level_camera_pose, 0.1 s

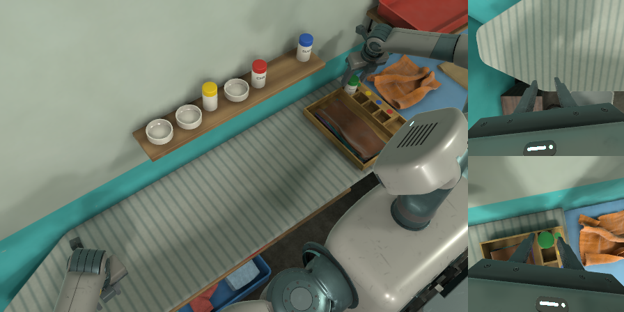R 449 1231 1186, -7 97 25, 96 0 28, 60. L -300 1180 380, -7 99 8, 72 0 69, 45. Base. Camera 1312, 1 82 57, 100 -2 0
R612808547493597525596500528060 L425795345493599508572500569045 B500500500

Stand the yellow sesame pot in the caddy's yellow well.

R613799546493596525596500528060
